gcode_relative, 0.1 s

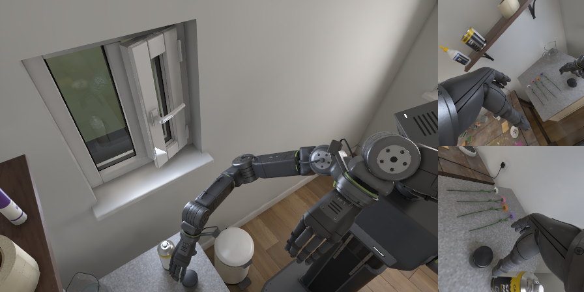R 570 -285 187, 0 0 -100, 87 50 0, 81, tips 13 -10 103, 18 89 104, 3 90 105, -11 90 102, -24 88 86. L 409 -44 644, 0 0 -100, -100 0 0, 81, tips 13 10 103, 18 -89 104, 3 -90 105, -11 -90 102, -24 -88 86. Camera 689 47 1120, -40 -57 -72, -82 57 2

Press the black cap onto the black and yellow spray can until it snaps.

T1 G91 G1 X-0.6 Y-0.9 Z-20.2
